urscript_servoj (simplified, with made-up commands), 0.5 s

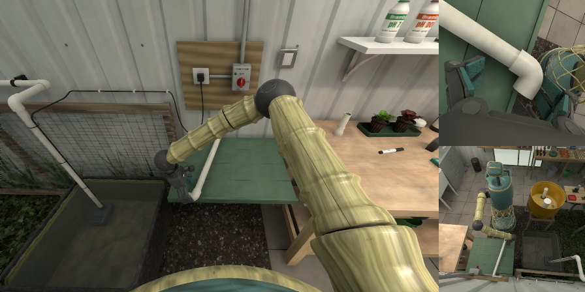R joints 100 6 53 96 101 74 -2, 648 56 760, -8 -34 -94, -99 12 4, 103. Torso joints 640. Base. Head -9 41. Camera 132 -12 1496, 74 -11 -66, -15 -99 0
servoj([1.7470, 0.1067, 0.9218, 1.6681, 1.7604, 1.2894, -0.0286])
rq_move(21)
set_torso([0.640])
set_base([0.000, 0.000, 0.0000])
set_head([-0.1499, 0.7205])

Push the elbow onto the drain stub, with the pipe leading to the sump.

servoj([1.7849, 0.1132, 0.8966, 1.7703, 1.6168, 1.2428, -0.2577])
rq_move(27)
set_head([-0.1484, 0.7208])
